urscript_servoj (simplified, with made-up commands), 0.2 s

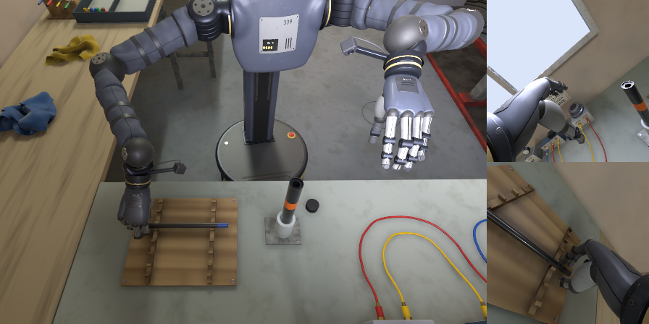R joints 65 68 -72 91 51 -59 37, 597 -459 797, -2 -17 -98, 99 -14 0, 27, tips 15 25 124, 24 67 125, 7 67 125, -10 40 66, -22 39 59. L joints 102 37 -79 100 53 -60 53, 653 74 1111, 47 -16 -87, -82 28 -50, 96, tips 15 12 123, 21 -106 124, 4 -106 125, -13 -107 122, -28 -104 102. Torso joints 578. Base. Camera 927 -221 1530, -56 7 -83, 14 99 -1
right: servoj([1.1374, 1.1814, -1.2633, 1.5871, 0.8840, -1.0235, 0.6460])
right: rq_move(183)
right: set_thumb([0.015, 0.025, 0.124])
right: set_index([0.024, 0.067, 0.125])
right: set_middle([0.007, 0.067, 0.125])
right: set_ring([-0.010, 0.040, 0.066])
right: set_little([-0.022, 0.039, 0.059])
left: servoj([1.7723, 0.6535, -1.3741, 1.7420, 0.9163, -1.0433, 0.9274])
left: rq_move(0)
left: set_thumb([0.015, 0.012, 0.123])
left: set_index([0.021, -0.106, 0.124])
left: set_middle([0.004, -0.106, 0.125])
left: set_ring([-0.013, -0.107, 0.122])
left: set_little([-0.028, -0.104, 0.102])
set_torso([0.578])
set_base([0.000, 0.000, 0.0000])

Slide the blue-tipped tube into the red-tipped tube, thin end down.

right: servoj([1.1301, 1.1785, -1.2649, 1.5819, 0.8782, -1.0156, 0.6503])
right: rq_move(203)
right: set_thumb([0.015, 0.029, 0.124])
right: set_index([0.024, 0.063, 0.125])
right: set_middle([0.007, 0.062, 0.125])
right: set_ring([-0.010, 0.040, 0.065])
right: set_little([-0.021, 0.039, 0.059])
